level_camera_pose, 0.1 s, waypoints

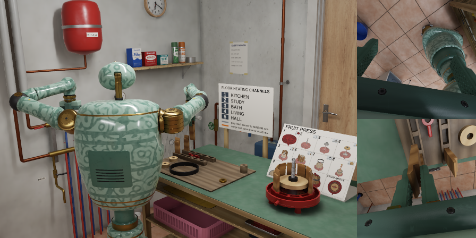R 67 499 2113, 0 100 1, -74 1 -67, 13. L -620 419 1926, 0 100 0, 99 0 -11, 110. Base. Camera 714, -1 21 98, 100 3 0
R517625778500600501426501433013 L345605731500600500599500489110 B500500500

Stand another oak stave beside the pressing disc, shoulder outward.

R517625778501600501426501432000
